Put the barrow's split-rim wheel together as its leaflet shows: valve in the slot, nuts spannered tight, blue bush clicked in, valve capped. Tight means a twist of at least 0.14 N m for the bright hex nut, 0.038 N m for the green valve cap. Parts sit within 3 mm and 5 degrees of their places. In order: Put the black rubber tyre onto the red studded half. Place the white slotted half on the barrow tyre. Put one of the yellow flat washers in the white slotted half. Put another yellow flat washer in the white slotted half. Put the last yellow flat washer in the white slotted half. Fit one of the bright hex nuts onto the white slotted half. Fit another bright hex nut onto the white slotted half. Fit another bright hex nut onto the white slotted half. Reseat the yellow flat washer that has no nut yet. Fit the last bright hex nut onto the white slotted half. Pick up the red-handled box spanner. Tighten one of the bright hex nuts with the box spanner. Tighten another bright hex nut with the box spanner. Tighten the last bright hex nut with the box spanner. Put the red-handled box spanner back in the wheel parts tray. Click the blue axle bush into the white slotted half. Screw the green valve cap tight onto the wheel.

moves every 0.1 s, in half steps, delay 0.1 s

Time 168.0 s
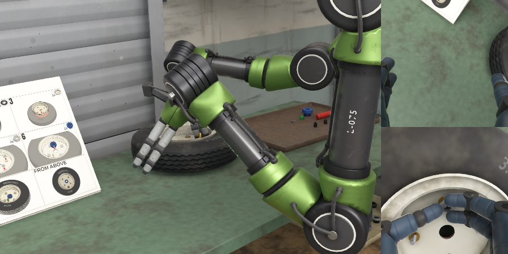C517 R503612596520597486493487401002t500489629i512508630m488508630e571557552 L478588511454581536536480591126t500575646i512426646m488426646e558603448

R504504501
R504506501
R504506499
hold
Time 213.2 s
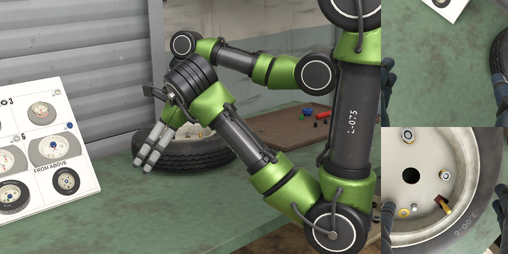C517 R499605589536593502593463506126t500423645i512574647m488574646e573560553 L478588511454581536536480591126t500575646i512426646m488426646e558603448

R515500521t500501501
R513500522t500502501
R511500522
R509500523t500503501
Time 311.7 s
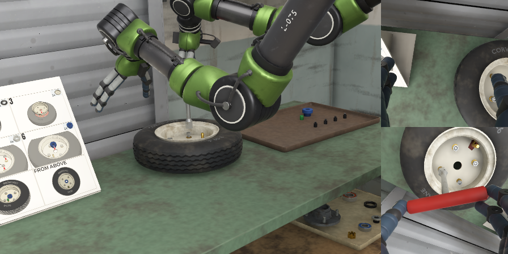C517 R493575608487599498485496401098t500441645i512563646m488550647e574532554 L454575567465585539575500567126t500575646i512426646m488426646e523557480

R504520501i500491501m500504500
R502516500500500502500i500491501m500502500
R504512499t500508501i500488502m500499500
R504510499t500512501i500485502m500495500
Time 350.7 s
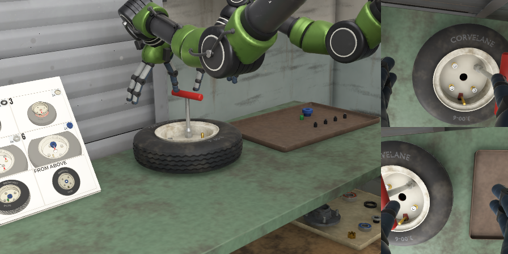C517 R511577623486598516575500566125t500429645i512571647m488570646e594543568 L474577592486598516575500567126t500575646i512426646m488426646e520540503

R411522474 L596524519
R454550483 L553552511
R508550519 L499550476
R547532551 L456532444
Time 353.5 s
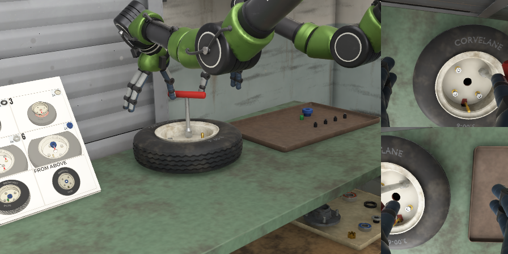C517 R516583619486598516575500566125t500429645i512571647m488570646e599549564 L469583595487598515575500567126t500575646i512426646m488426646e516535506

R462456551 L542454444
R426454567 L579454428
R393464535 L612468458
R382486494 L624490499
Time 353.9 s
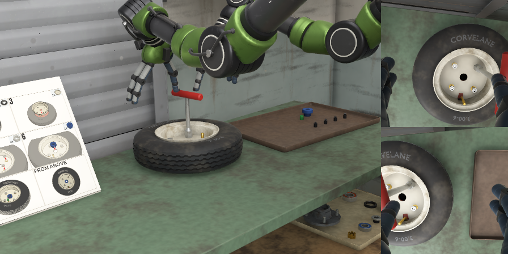C517 R511578623486598516575500566125t500429645i512571647m488570646e594543568 L474577592486598516575500567126t500575646i512426646m488426646e520540503

R411522474 L596524519
R448550478 L559552516
R481550488 L524550507
hold
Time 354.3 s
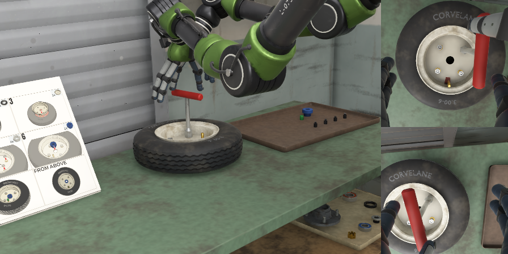C517 R496579622487598515575499566125t500429645i512571647m488570646e584530570 L489579592486598516575500567126t500575646i512426646m488426646e529548501

R501512496 L504510499
hold
hold
hold
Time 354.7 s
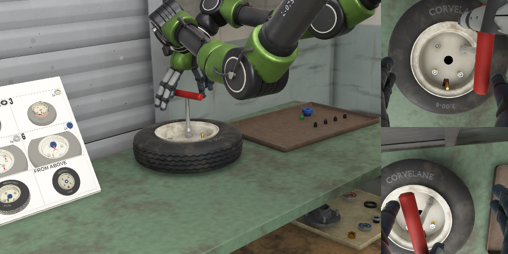C517 R495583621487598516575500567125t500429645i512571647m488570646e584531569 L490583593486598515575500567126t500575646i512426646m488426646e529549500

R528498529 L475498466
R555498556 L447498442
R585498556 L418498441
R600498528 L403498467
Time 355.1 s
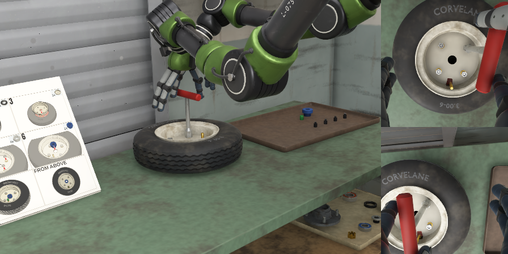C517 R498583625486598516575500566125t500429645i512571647m488570646e585531571 L487583589486598516575500567126t500575646i512426646m488426646e528550498

R601500483 L404498512
R589498445 L416498548
R556498415 L449498580
R526496407 L480494588
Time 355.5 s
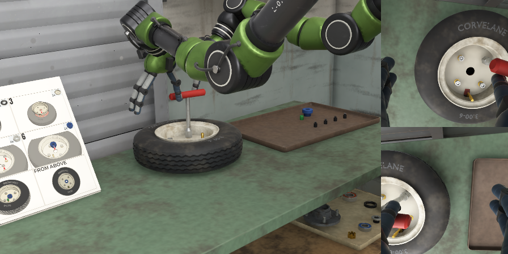C517 R513583626486598516575500566125t500429645i512571647m488570646e595543569 L472583588487598515575500567126t500575646i512426646m488426646e520543501

R505482446 L500480547
R495466503 L511464492
R464454551 L542454444
R426454567 L579454428
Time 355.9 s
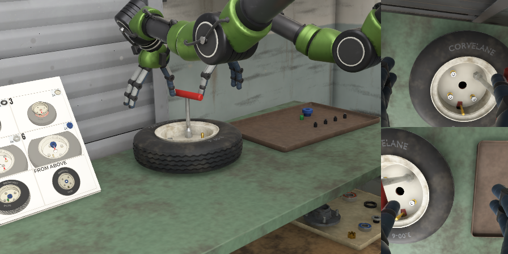C517 R516581617486598516575500567125t500429645i512571647m488570646e598549563 L469581597486598515575500567126t500575646i512426646m488426646e516533508

R393466535 L612468458
R382486494 L624490499
R411522474 L596524519
R454550483 L553552511
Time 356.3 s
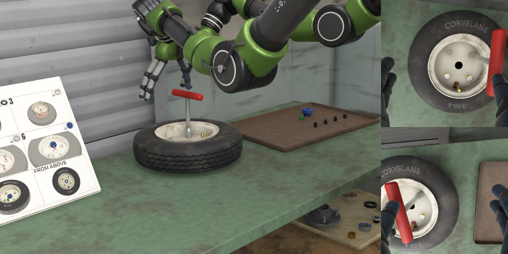C517 R502576624487598515575500566125t500429645i512571647m488570646e587534570 L483575590486598516575500567126t500575646i512426646m488426646e525546501

R508550519 L499550476
R547532551 L456532444
R580512551 L421510445
R599502526 L405502467
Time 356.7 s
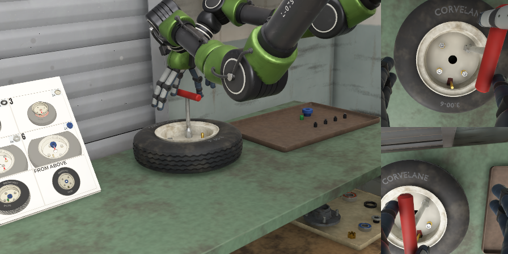C517 R498582625487598516575499566125t500429645i512571647m488570646e585531571 L487582589486598515575500567126t500575646i512426646m488426646e528550498

R601500483 L404498512
R589500445 L416498550
R556500417 L449496580
R526496407 L480494588
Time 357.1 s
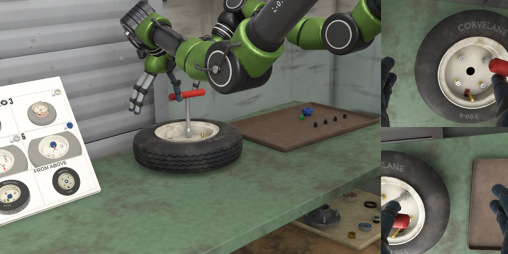C517 R513583626486598516575500566125t500429645i512571647m488570646e595543569 L472583588487598515575500567126t500575646i512426646m488426646e520543500

R505482446 L500480547
R494466501 L511464492
R461454549 L542454444
R426452567 L579454428
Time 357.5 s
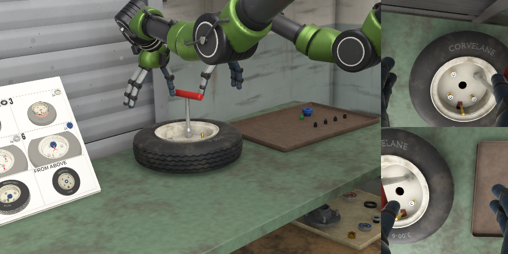C517 R516581617486598516575500567125t500429645i512571647m488570646e599549563 L469581597486598515575500567126t500575646i512426646m488426646e516533508

R393466535 L612468458
R382486494 L624490499
R411524474 L596524519
R454550483 L553552511
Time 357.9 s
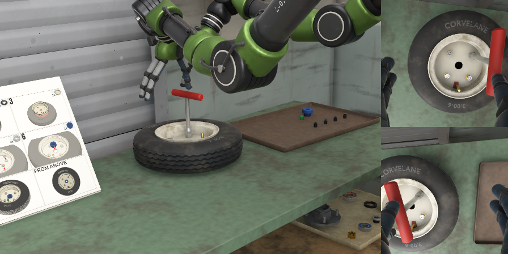C517 R502576624487598515575500566125t500429645i512571647m488570646e587534570 L483575590486598516574500567126t500575646i512426646m488426646e525546501

R508550521 L499550476
R547532551 L456532444
R580512551 L421510445
R599502526 L405502467
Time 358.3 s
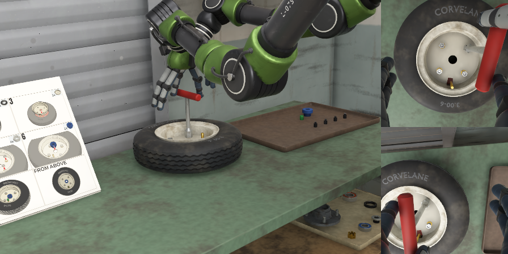C517 R498582625487598516575499566125t500428645i512571647m488570646e585530571 L487582589486598515575500567126t500575646i512426646m488426646e528550498

R600500481 L404498512
R589500445 L416498550
R556500415 L449496580
R526496407 L480494588
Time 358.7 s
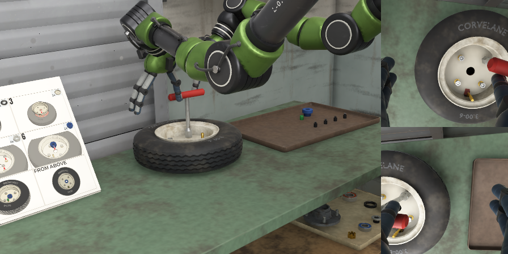C517 R513583626486598516575500566125t500429645i512571647m488570646e595543569 L472583588486598515575500567126t500575646i512426646m488426646e520543500

R505482446 L500480547
R494466501 L511464492
R464454551 L542454444
R426452567 L579454428
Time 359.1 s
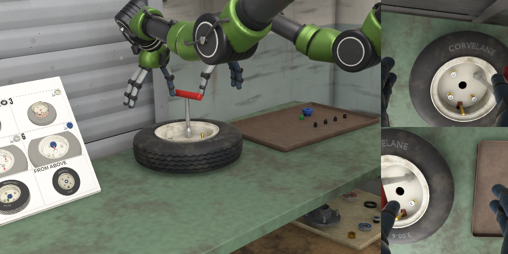C517 R516581617486598516575500567125t500429645i512571647m488570646e598549563 L469581597486598515575500567126t500575646i512426646m488426646e516533508

R393466537 L612468460
R382486494 L624490499
R411524474 L596524519
R454550483 L553552511
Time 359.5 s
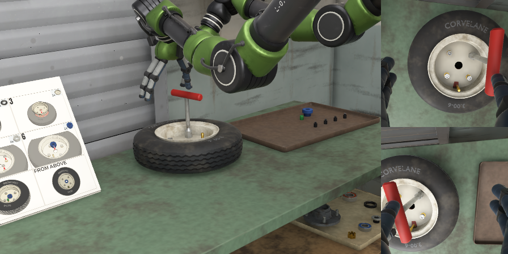C517 R502576624487598515575500566125t500429645i512571647m488570646e587534570 L483575590486598516575500567126t500575646i512426646m488426646e525546501

R508550519 L499550476
R547532551 L456532444
R580512551 L421510445
R599502526 L405502467
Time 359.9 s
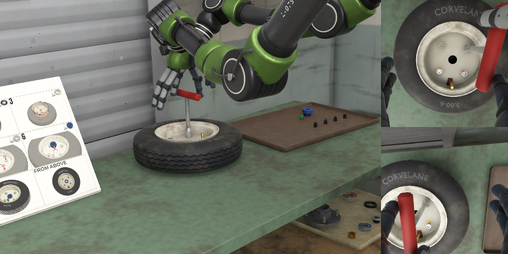C517 R498582625487598516575499566125t500428645i512571647m488570646e585530571 L487582589486598515575500567126t500575646i512426646m488426646e528549499

R601500483 L404498512
R589500445 L416498550
R556500415 L449496580
R526496407 L480494588
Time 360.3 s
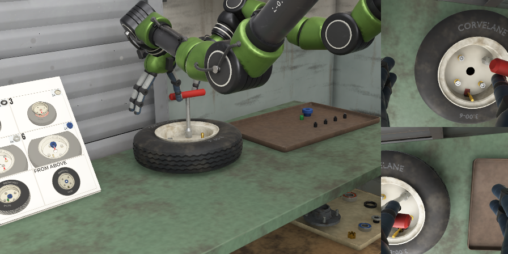C517 R513583626486598516575500566125t500429645i512571647m488570646e595543569 L472583588487598515575500567126t500575646i512426646m488426646e520543501

R505482446 L500480547
R494466501 L511464492
R464454551 L542454444
R433452571 L572454424
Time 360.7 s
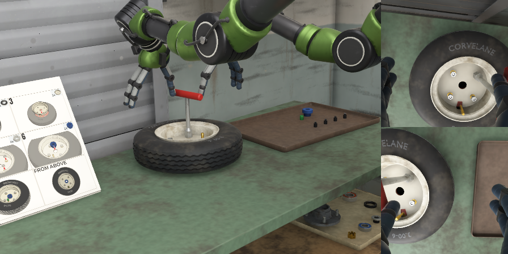C517 R516581617486598516575500567125t500429645i512571647m488570646e598549563 L469581597486598515575500567126t500575646i512426646m488426646e516533508

R436464556 L569466439
R459478531 L547480462
hold
hold
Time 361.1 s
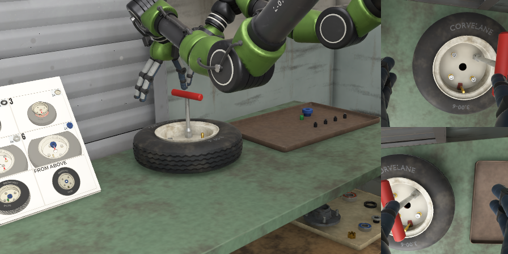C517 R507575626487598515575500566125t500429645i512571647m488570646e590536571 L478575588486598516575500567126t500575646i512426646m488426646e523545500

hold
hold
R459500478 L545500519
R424506461 L579508537
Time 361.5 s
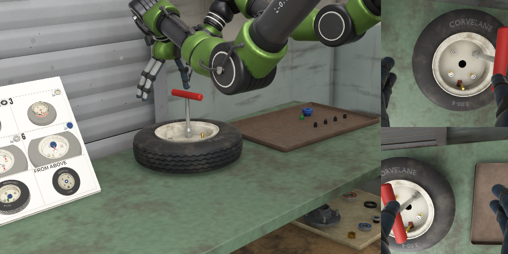C517 R506575627487598516575500566125t500429645i512571647m488570646e590536571 L479575587486598516575500567126t500575646i512426646m488426646e523546500

R422530459 L581532536
R457554478 L548554516
R501550514 L504550481
R534530544 L471532451
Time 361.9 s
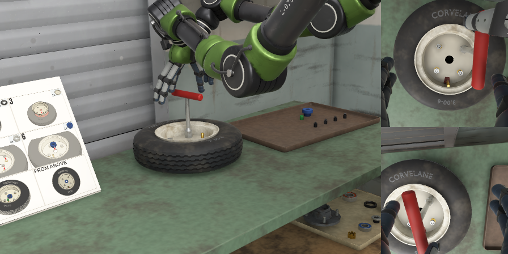C517 R496580622487598516575499567125t500429645i512571647m488570646e584530570 L490580592486598515575500567126t500575646i512426646m488426646e529548501

R558510551 L448510446
R572502542 L433502453
R579500516 L426498479
R579498498 L426498499
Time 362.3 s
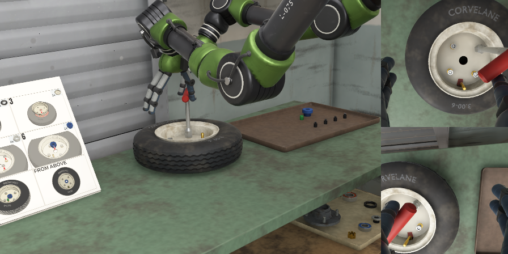C517 R504583629486598516575500566125t500428645i512571647m488570646e587532573 L482583585486598516575500567126t500575646i512426646m488426646e527550496

R559498488 L446498507
Rt500500501
L490498500
hold
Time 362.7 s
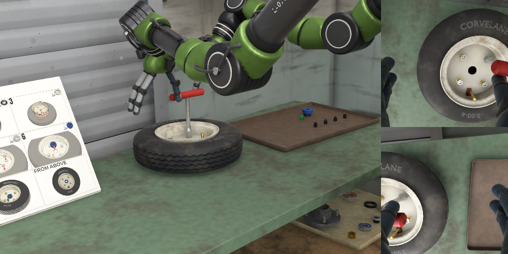C517 R512583629486598516575500566126t500428645i512571647m488570646e594540570 L473583586486598515575500567126t500575646i512426646m488426646e521546498

L500498498
R504500497t500501500
R512500487 L492498510
R528500468t500501500 L477498529
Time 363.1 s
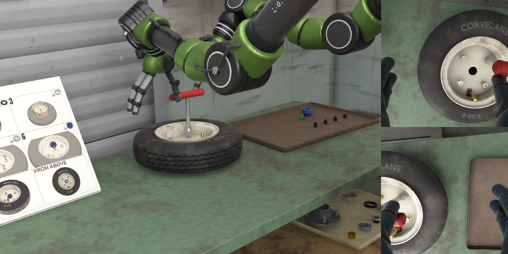C517 R512583628486598516575500566126t500428646i512571647m488570646e594541570 L473583586486598515575500566126t500575646i512426646m488426646e521545499

R534498458t500501500 L471498539
R528498466
L491496514
Lt500501499
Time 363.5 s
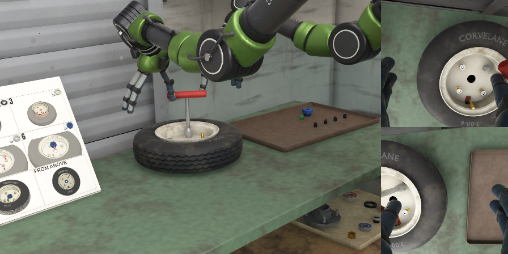C517 R517583624486598516575500566123t500431646i512571647m488570646e598546567 L469583590486598515575500566126t500574646i512426646m488426646e518540503

Rt500497499 Lt500502499
hold
Rt500498499i500498500m500498500 L502496500t500503499
R496478503t500507499i500490500m500490500 L505476493
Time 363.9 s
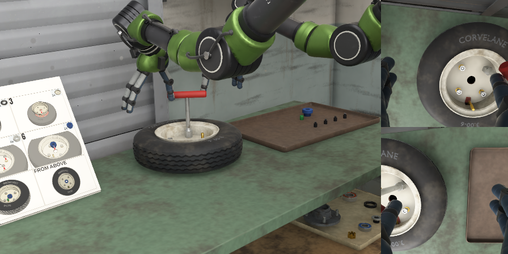C517 R517583623487598516575500566122t500431646i512571647m488570646e598547566 L469583591486598515575500566126t500573646i512426646m488426646e517539503

R492452510t500509499i500488500m500488500 L510450481t500504498
R473440499507482496500t500509499i500489500m500488500 L503444448505496505500
R452450477518460488500t500510500i500489500m500489500 L489460408510494510500t500502499
R425466446530432475500t500511500i500489500m500488500 L474482375516492517500t500499501
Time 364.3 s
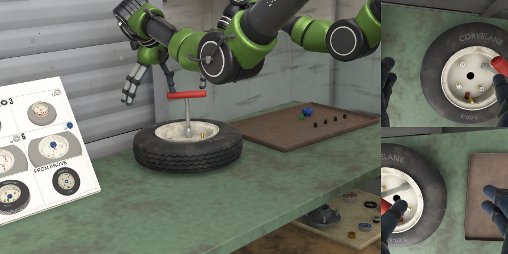C517 R515577624487598517572498569100t500441646i512559647m488558647e596544568 L469577587485597517574500567126t500577644i512426646m488426646e518541502

R404476420538410466500t500511500i500489500m500488500 L463494352520492518500
R396494411542398457500t500511500i500489500m500488500 L461498345521492520500
R400520413541396453500t500511500i500488500m500488500 L461500341521492522500
R427542434532416459500t500511500i500488500m500488500 L465500352521492520500
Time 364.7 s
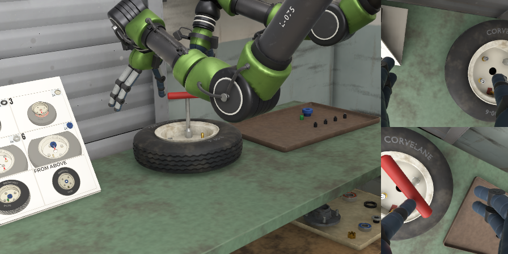C517 R500574614493594532530471591074t500453646i512546647m488544647e583534565 L463575565474593526571500570126t500576646i512426646m488426646e523555485

R458552458522442469500t500511500i500488500m500488500 L468498366518492519500
R486544481511468483500t500511500i500490500m500495500 L476498393515494515500
Rt500505500i500495500m500495500 L483498418511494512500
R504510499502494498500i500499500m500499500 L491498449508496509500
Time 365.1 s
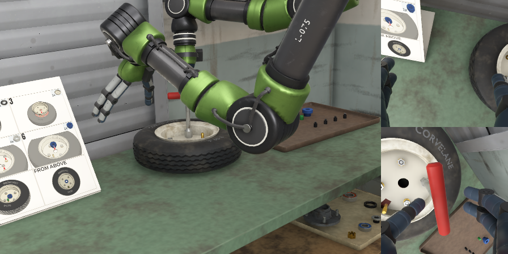C517 R492582607497591542494458591050t500466646i512533647m488533647e571522559 L457575545464587534569500573126t500576646i512426646m488426646e530564470

Rt500508498i500493499m500491499 L496498472
Rt500502500i500498500m500499500
Rt500509498i500493499m500494499
Rt500498500i500501500m500502500
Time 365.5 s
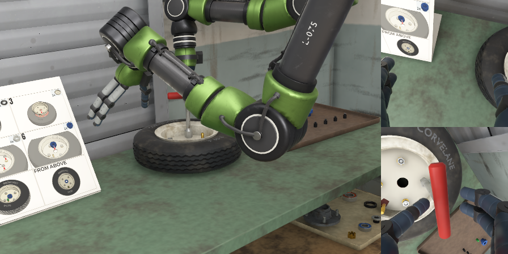C517 R492583607497591542493458590041t500471645i512529646m488528646e570520559 L456575540461585536568500574126t500576646i512426646m488426646e532566465

R506498499t500498500
hold
hold
hold
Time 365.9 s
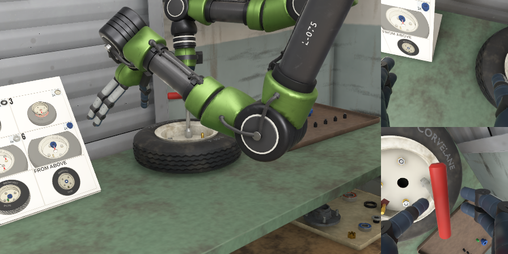C517 R492583607497591542493458590043t500470645i512529646m488530646e570521559 L456575540461585536567500574126t500576646i512426646m488426646e532566465

hold
R506498501
L504498501
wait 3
R507496494500502502500t500501500i500499500m500499500
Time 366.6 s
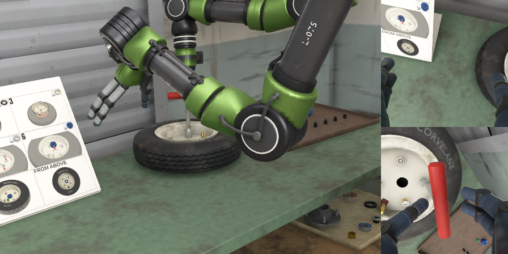C517 R493583607497591542493458590043t500469645i512530646m488530646e570521559 L456575540461585536567500574126t500576646i512426646m488426646e532566465

R508496490t500504500i500495500m500496500
hold
R507498492500502500500t500504500m500496500
Rt500504500i500496500m500496500
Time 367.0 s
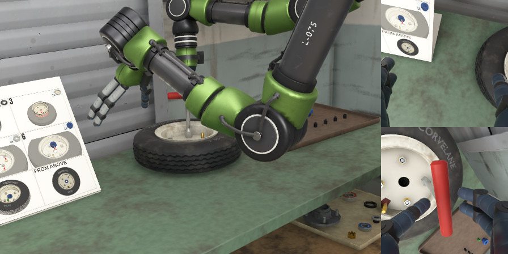C517 R493583606497590542494457590036t500473645i512526646m488527646e571523558 L456575540461585536567500574126t500576646i512426646m488426646e532566465

Rt500504500i500496500m500496500
Rt500504500i500496500m500496500
Rt500504500i500496500m500496500
Rt500504500i500496500m500496500
Rt500504500i500496500m500496500
Rt500504500i500496500m500496500
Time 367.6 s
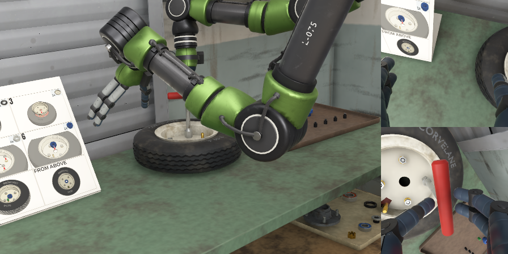C517 R493583606497591542494458590023t500479645i512519646m488520646e571523558 L456575540461585536567500574126t500576646i512426646m488426646e532566465

R506494499t500504500i500496500m500496500
R504482499t500504500i500496500m500496500
R505466497500504500500t500499500i500495500m500496500
R503444487498520500500t500501500i500499500m500501500
R504432471494544501500t500510496i500493497m500493497
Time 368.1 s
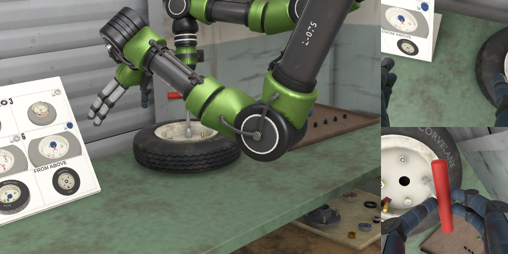C517 R493581606498591542494458590016t500483645i512515647m488516646e571523558 L456575540461585536567500574126t500576646i512426646m488426646e532566465

R504440440496578501500t500520491i500487494m500486494
R502460412496602501500t500501501i500497501m500498501
R502480403500604500500t500498503i500500502m500500502
R503490416502588500500t500495505i500502503m500502503
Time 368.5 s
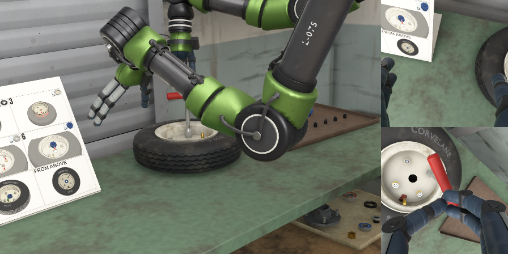C517 R493572599511591539525459588000t500495640i512506643m488507643e570524555 L456575540461585536567500574126t500576646i512426646m488426646e532566465

R505496444504558499500t500501502i500497501m500498501
Rt500504501m500496501
Rt500504500i500496500m500496500
R504498497500504500500t500504500i500497500m500495500
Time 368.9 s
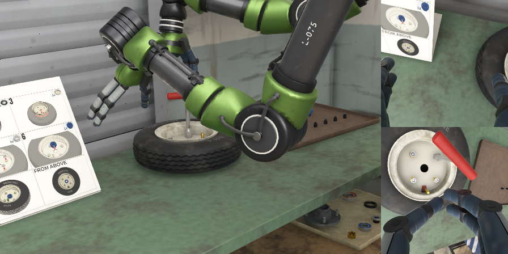C517 R494571588526591533557458571000t500491646i512507647m488509646e569527550 L456575540461585536567500574126t500576646i512426646m488426646e532566465

Rt500509496i500493497m500493497
Rt500518490i500486493m500487493
Rt500525484i500480489m500481489
R505502513498484500500t500519488i500485492m500486492
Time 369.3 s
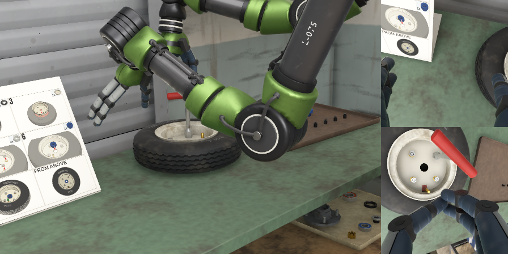C517 R494571587527591533558458570000t500496644i512503646m488504645e569526550 L456575540461585536567500574126t500576646i512426646m488426646e532566465

R506508538496454501500t500500497i500501498m500502499
R505514564495424503500t500478502i500520501m500520502
R503520583496402503500t500473503i500522502m500526503
R503520583500400502500t500474503i500524502
